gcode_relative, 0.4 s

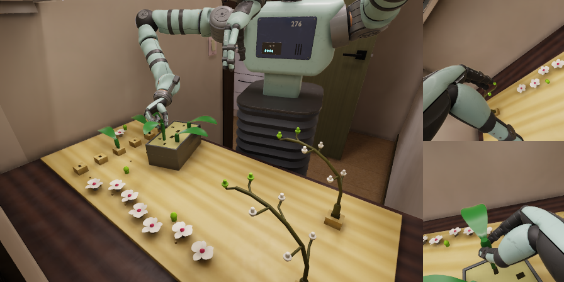R 423 -299 155, 47 71 -52, 84 -55 1, 2, tips 14 28 104, 13 48 106, 6 38 53. L 466 -41 377, 0 0 -100, -100 0 0, 81, tips 13 10 103, 18 -89 104, 3 -89 105. Base. Camera 966 129 474, -79 -37 -49, -41 91 -3

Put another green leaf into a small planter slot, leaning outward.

T1 G91 G1 X-0.4 Y1.3 Z-4.1 A0.1 B0.0 C0.7 S0.0
